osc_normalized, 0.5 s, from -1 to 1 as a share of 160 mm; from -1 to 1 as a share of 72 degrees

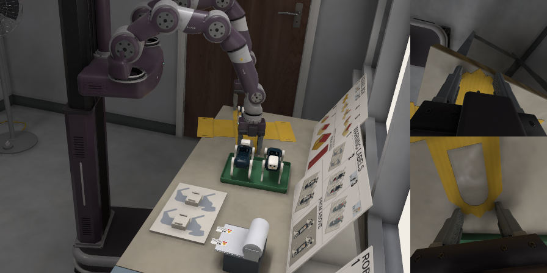R 499 -171 812, 0 -2 -100, 100 2 0, 59. L 491 210 812, 0 0 -100, 100 3 0, 59. Base. Camera 346 -1619 1636, -1 88 -47, 100 4 5

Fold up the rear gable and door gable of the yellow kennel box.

[0.004, -0.004, 0.037, 0.017, -0.004, -0.002, -0.06, 0.000, -0.001, 0.028, 0.000, 0.000, 0.000, -0.06, 0.000, 0.000, 0.000]
